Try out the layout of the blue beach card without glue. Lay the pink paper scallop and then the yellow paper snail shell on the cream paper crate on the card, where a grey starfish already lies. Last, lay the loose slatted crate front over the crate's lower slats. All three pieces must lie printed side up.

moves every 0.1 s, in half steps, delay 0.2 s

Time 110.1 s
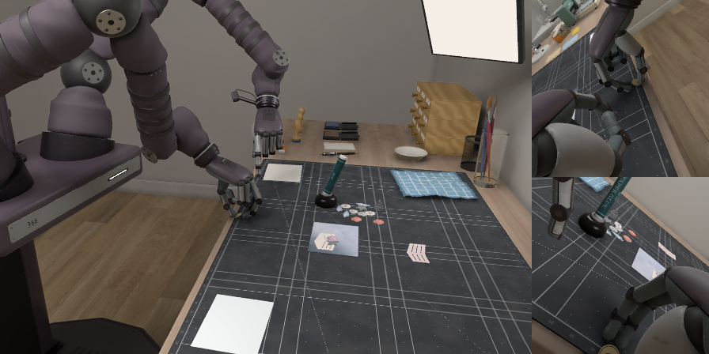C521 R487621502511599499598489485016t515527639i524557640m506558640r491533570l478532562e439502441 L500606549500600500498500600000t532418596i522379637m505468567r491470561l478469556e440485578

Lt500501499
R498502499501500503500
hold
hold
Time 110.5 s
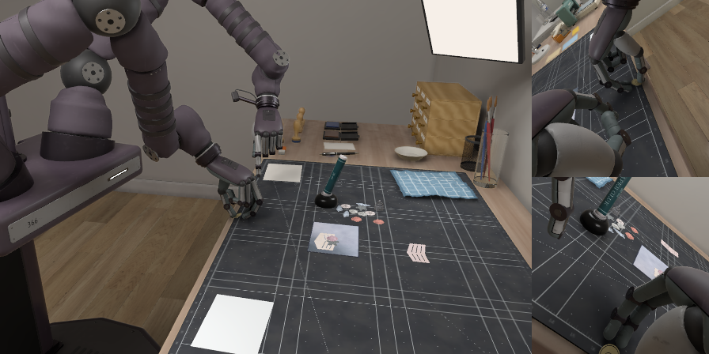C521 R487621503508600499599492485016t515527639i524557640m506558640r491533570l478532562e439502441 L500606549500600500498500600000t532418595i522379637m505468567r491470561l478469556e440485578

Rt500499501
Ri500500501 Lt500500499
Rt500504500i500496500m500495500 Lt500500499
R496502499t500505500 Lt500500502
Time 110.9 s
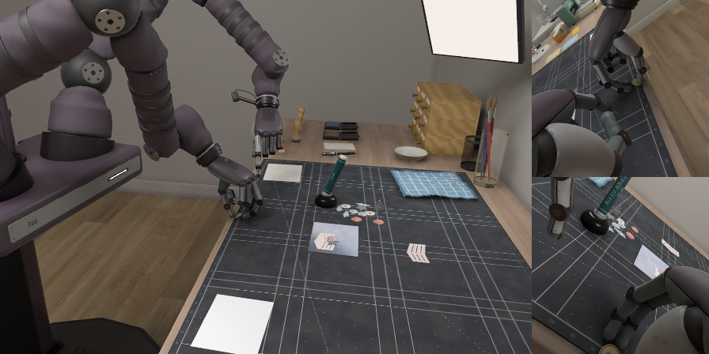C521 R487621503507600499599493485016t515527640i524557640m506558640r491533570l478532562e439502440 L500606549500600500498500600000t532419595i522379637m505468567r491470561l478469556e440485578

R493504500t500506500i500495500m500495500 Lt500499503
R491504499t500506500i500495500m500495500
R491504499t500506499i500495500m500499500 Lt500499502
Rt500507499i500494500m500501500
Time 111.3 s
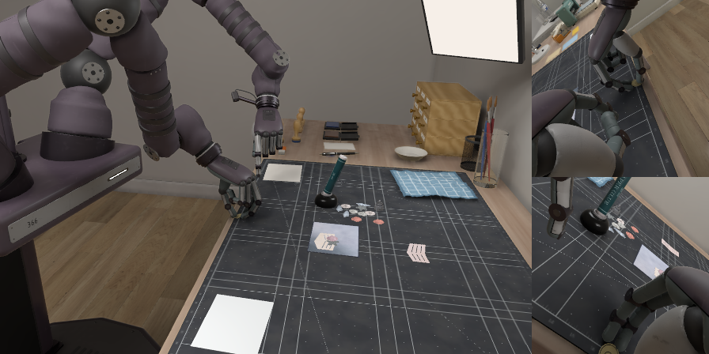C521 R487621502507600499599493485009t515530640i524554641m506554641r491533570l478532562e439502440 L500606549500600500498500600000t532419597i522379637m505468567r491470561l478469556e440485578

Rt500503499i500494500
Ri499499499m500499499
R494506501t501505498i499498498m500496498r500500498l500500499
Rr500500496l500501497
